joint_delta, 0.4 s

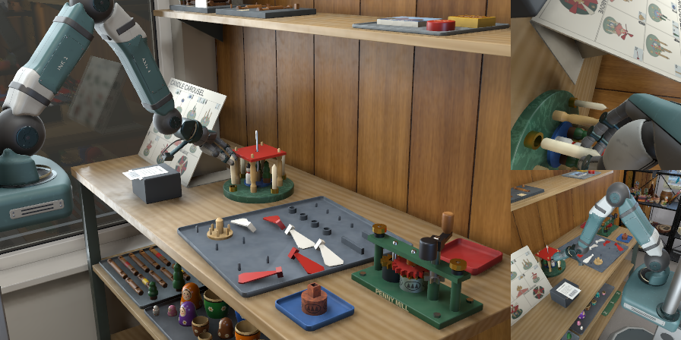R joints -10 32 124 -35 -60, 628 74 112, 61 -43 -67, 60 80 3, 8, tips 15 35 124, 24 57 125, 6 58 125. Torso joints 637. Base. Camera -173 -1428 637, 48 82 -31, 86 -51 -3

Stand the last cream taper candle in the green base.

R499505508487501492t500511497i499495498m499495498 B500500500
